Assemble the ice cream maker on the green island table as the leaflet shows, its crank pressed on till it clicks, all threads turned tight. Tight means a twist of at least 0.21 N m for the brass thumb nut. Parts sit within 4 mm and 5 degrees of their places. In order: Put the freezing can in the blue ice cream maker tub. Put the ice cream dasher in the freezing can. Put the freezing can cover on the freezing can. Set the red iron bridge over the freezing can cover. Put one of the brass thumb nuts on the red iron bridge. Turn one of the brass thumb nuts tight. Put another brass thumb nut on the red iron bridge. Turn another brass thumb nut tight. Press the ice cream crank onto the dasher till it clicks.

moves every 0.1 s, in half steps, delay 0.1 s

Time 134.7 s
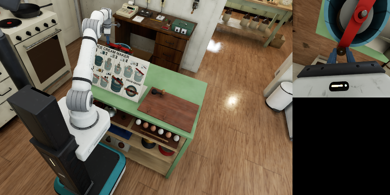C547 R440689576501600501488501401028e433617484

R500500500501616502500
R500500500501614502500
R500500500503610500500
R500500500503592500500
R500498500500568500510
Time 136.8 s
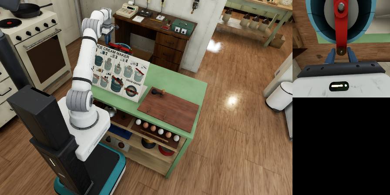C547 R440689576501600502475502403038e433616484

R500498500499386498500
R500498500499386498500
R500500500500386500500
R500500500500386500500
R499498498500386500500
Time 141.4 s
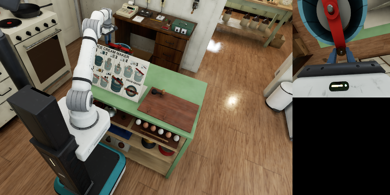C547 R440689576501600501447501416029e433617484

hold
hold
hold
hold
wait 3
R500478497
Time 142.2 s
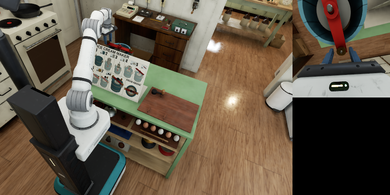C547 R440689576502600502446502416050e433616484

R500452497
R502422496501498502500
R505408489500494500500
R510400473502488499500
R517404453505478496503
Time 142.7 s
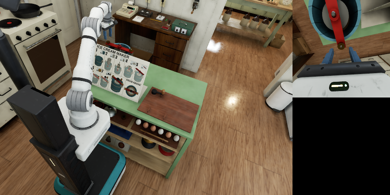C547 R441675575501600502447502415050e433613481

R527422428506468495500
R534446411508462494505
R538468400508458491500
R539480397508454491500
R538488396507454490500
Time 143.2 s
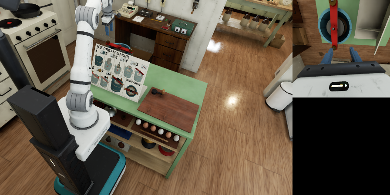C547 R448657553505599510478511403055e434586453

R540490396506454488503
R539490394508454487500
R540488396508454487500
R543490396505454486500
R548494400504452485503
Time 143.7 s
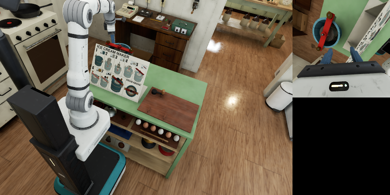C547 R459655526510597521522518404058e433573424

R555498403502450486500
R560500406502448486500
R568504413499448486500
R574506418499446486500
R582510425499446488500
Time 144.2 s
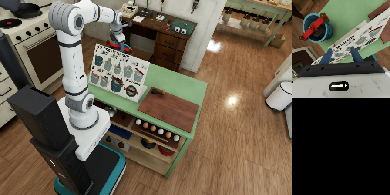C547 R472655503511596527560515422061e431570407

R587514429499444488503
R592520440499444488500
R595524447497444490500
R600526457496446491500
R604528463497446492500
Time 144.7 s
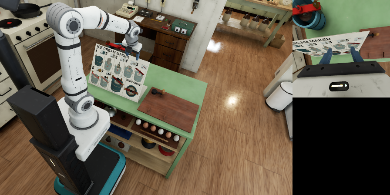C547 R497660484505595531594506466061e435571406

R606532472498448494500
R605536478498448497500
R601542483498450497500
R598548485499450496500
R589562487500452497500
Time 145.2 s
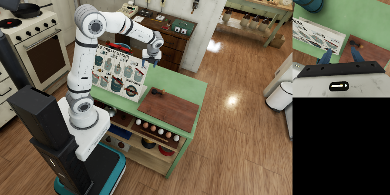C547 R521668477495596529600503507064e452575415

R577576490502454499500
R561592495503458498500
R542600499503464498500
R522606503503472498500
R508610507502478499500
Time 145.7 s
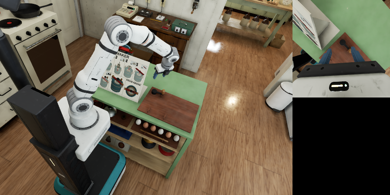C547 R540691475484595526588501548064e480589426

R498604507502482499500
R493592508502486499500
R492566506502490499500
R495542504
R498520501502498499500
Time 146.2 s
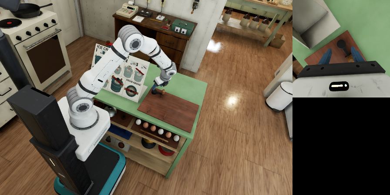C547 R539715477481595525580500560064e489598432

hold
hold
hold
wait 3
R496520505
R491540512500498500497
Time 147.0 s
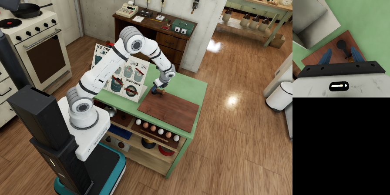C547 R539716477481595526580499560064e490598432

R489548513
R491542512
R492536509500500500494
R493530508
R496518505
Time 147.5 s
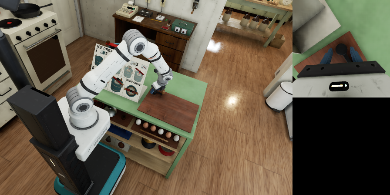C547 R537727480481595526579500561056e493604436

hold
hold
R500498500500500500460
R500500500500500500460
R500500500500500500460
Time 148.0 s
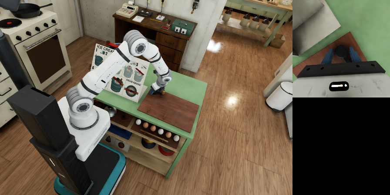C547 R537729481481595525579500561043e494605437

R499500498500500500460
hold
hold
R500476500
R500450500
R500418500
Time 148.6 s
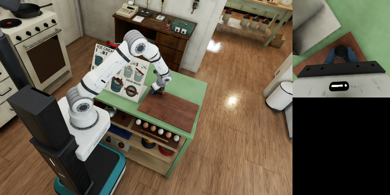C547 R537726481481595526579500561039e492602435

R500398500
R501384502
R501382502
R501382502
R500382503
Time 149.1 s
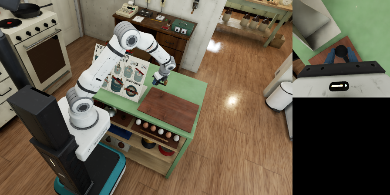C547 R537699481481595525579499561039e480590429

R496382505501500502500
R491384512
R481388521
R474392532
R464398542
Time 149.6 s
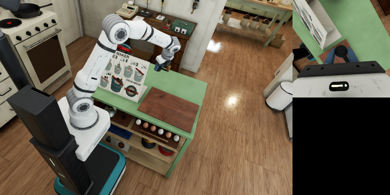C547 R534669484481595526580500561039e469583425

R456406552
R448416561
R441426568
R434436573
R432444577501498502500
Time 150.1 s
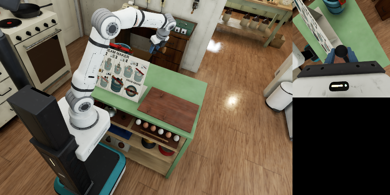C547 R521647499481595526580500560039e460580427

R429450579
R429458582
R426464582
R425470584
R424478586
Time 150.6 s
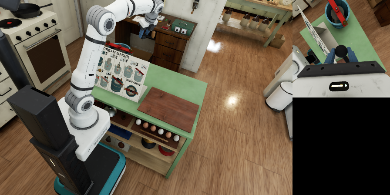C547 R504636518480595526579500561039e456580433

R422484587
R422490587
R424496586
R424504586
R423512584
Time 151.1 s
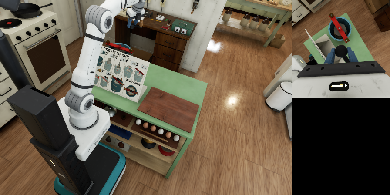C547 R483633544480595526579500561039e451586448

R426530582
R433548574
R447574559
R462594540500500500500
R481608521
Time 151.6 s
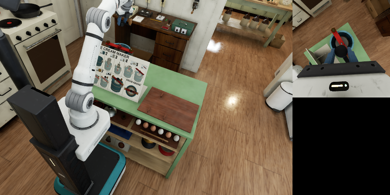C547 R467643562480594526579500561039e448593459

R493610508
R499608498
R500594497
R500570497
R500544497
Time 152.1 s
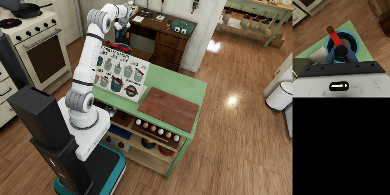C547 R464670565480594526579500561039e448596464

R500520497
hold
hold
hold
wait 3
R502512499
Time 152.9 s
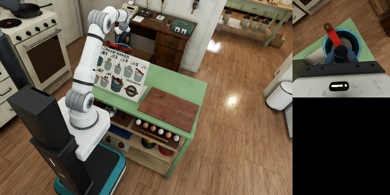C547 R464677565480594526579500561039e448597465

R502524499498500501500
R500526500
R500520500
R499518498
R499522498
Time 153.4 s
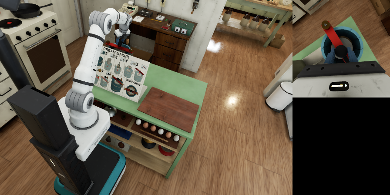C547 R464682565479594525579501561039e449599466

R500522500
R500522500
R499528498
R500534500
R503536500
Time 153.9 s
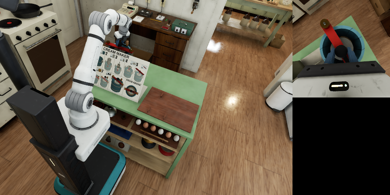C547 R464685565479594527579500561039e449599467

hold
hold
R501518502
R500502500
R500490500
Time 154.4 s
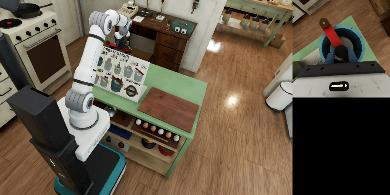C547 R464686565479594526579500561039e449600467

R500480500
R499470498
R499470498
R500480500
hold
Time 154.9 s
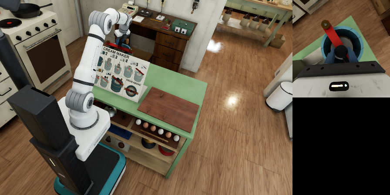C547 R464682565479595525579501561039e449599466

hold
hold
R499496498
R499506498
R499516498
R502520499
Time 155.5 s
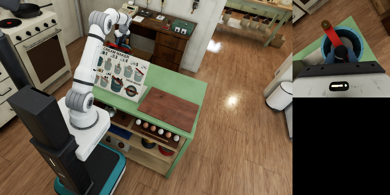C547 R464684565479594525579501561039e449599467

R502512499
hold
hold
R499496498
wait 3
R500496497
hold
hold
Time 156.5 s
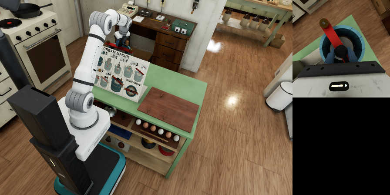C547 R464685565479594525579501561039e449600467

hold
R500498500500500500525
hold
hold
hold
hold
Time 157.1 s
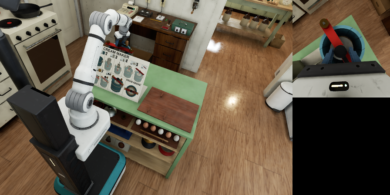C547 R464685565479594525579501561054e449599467

hold
R499490498
R499474498
R499452496500504500500
R498432487500510500500
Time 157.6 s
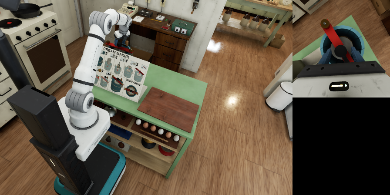C547 R464683565479594525579501561064e449599466

R495424476502518499500
R493430463502526499500
R492440456503532500500
R492444456503532500500
R492448456503532500500
